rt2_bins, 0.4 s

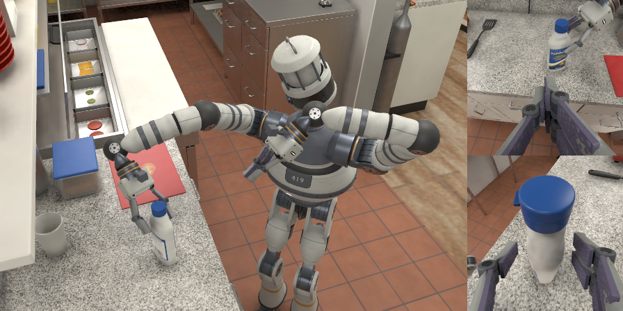R 521 -259 1050, 27 70 -67, 93 -36 0, 72. L 364 -46 1178, 60 -48 -64, -63 -78 0, 0. Camera 1173 304 1981, -69 -34 -64, -45 89 0

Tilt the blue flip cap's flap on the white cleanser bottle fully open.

0 132 138 112 128 129 129 177 131 125 127 128 128 128 254
